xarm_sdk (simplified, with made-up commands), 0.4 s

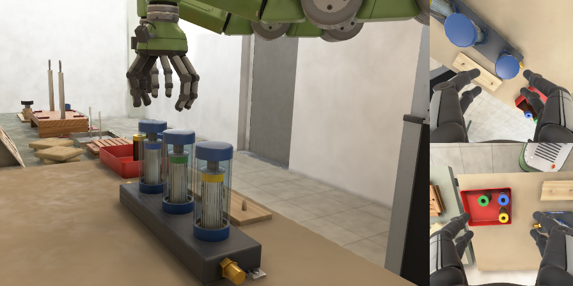R 566 -319 221, 0 0 -100, -34 94 0, 110, tips 19 -63 147, 18 63 146, -18 63 147, -18 -63 146. L 558 -50 220, 0 0 -100, 84 -54 0, 74, tips 18 45 146, 18 -45 146, -18 -45 146, -18 45 146. Base. Camera 617 707 300, -21 -95 -21, -98 21 3
right.set_servo_cartesian([565.6, -318.7, 221.2, 179.8, -0.2, -160.3])
right.set_gripper_position(741)
right.move_thumb(18.7, -62.7, 146.8)
right.move_index(18.4, 63.3, 146.4)
right.move_middle(-18.4, 62.9, 146.9)
right.move_ring(-18.4, -62.6, 146.4)
left.set_servo_cartesian([558.2, -50.1, 220.3, 179.9, 0.0, 57.2])
left.set_gripper_position(500)
left.move_thumb(18.5, 45.3, 146.4)
left.move_index(18.4, -44.9, 146.4)
left.move_middle(-18.4, -45.2, 146.4)
left.move_ring(-18.4, 44.6, 146.2)
base.move(0.0, 0.0, 0.0)

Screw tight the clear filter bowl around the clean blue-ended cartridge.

right.set_servo_cartesian([564.7, -318.6, 221.9, 179.8, -0.2, -160.3])
right.set_gripper_position(742)
right.move_thumb(18.7, -61.9, 146.7)
right.move_index(18.4, 62.7, 147.1)
right.move_middle(-18.4, 63.3, 146.9)
right.move_ring(-18.4, -62.1, 147.1)
left.set_servo_cartesian([480.4, -72.4, 229.8, 180.2, 0.1, 57.3])
left.set_gripper_position(740)
left.move_thumb(18.5, 63.0, 146.5)
left.move_index(18.4, -62.7, 146.5)
left.move_middle(-18.4, -62.7, 146.5)
left.move_ring(-18.4, 63.3, 146.3)
